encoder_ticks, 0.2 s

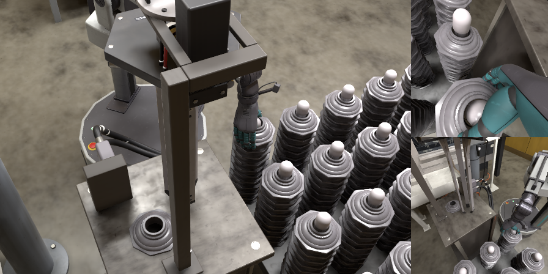R joints -68 86 93 -9 -72 70, 285 586 -17, -40 16 -90, 92 7 -40, 93, tips 16 -8 122, 21 108 116, 4 107 122, -13 108 118, -28 100 99. Torso joints 535. Camera 1312 750 1161, -61 -20 -77, -34 94 2
1275,3027,93,1947,1229,2850,93,16,-8,122,21,108,116,4,107,122,-13,108,118,-28,100,99,535

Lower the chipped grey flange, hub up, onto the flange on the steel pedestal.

1276,3035,92,1945,1222,2849,85,16,27,123,21,92,120,5,94,124,-13,105,119,-28,100,99,535
